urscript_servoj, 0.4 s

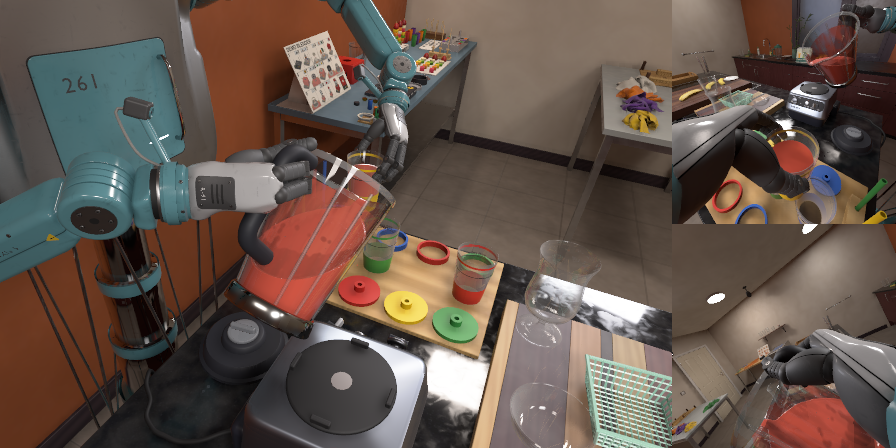R joints 25 18 -35 110 48 -31 60, 466 45 401, 2 98 -18, 98 1 18, 0, tips 46 53 117, 21 40 66, 5 40 64. L joints 23 93 -59 99 158 -38 -51, 321 380 231, -20 -58 -79, -95 32 0, 66, tips 15 -6 125, 21 -88 125, 5 -86 125. Torso joints 569. Base. Camera 793 -310 651, -51 65 -56, 76 64 5
servoj([0.4328, 0.3137, -0.6022, 1.9265, 0.8452, -0.5432, 1.0523]) # right
rq_move(255) # right
set_thumb([0.046, 0.053, 0.117]) # right
set_index([0.021, 0.040, 0.066]) # right
set_middle([0.005, 0.040, 0.064]) # right
servoj([0.3944, 1.6179, -1.0368, 1.7319, 2.7579, -0.6697, -0.8972]) # left
rq_move(79) # left
set_thumb([0.015, -0.006, 0.125]) # left
set_index([0.021, -0.088, 0.125]) # left
set_middle([0.005, -0.086, 0.125]) # left
set_torso([0.569])
set_base([0.000, 0.000, 0.0000])

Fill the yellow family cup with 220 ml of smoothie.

servoj([0.4376, 0.3151, -0.5982, 1.9395, 0.8305, -0.5653, 1.0616]) # right
set_thumb([0.025, 0.069, 0.111]) # right
set_index([0.021, 0.043, 0.064]) # right
set_middle([0.006, 0.043, 0.062]) # right
servoj([0.3911, 1.5877, -1.0404, 1.4976, 2.7195, -1.0567, -1.1173]) # left
rq_move(118) # left
set_thumb([0.016, -0.025, 0.124]) # left
set_index([0.021, -0.075, 0.126]) # left
set_middle([0.004, -0.079, 0.124]) # left
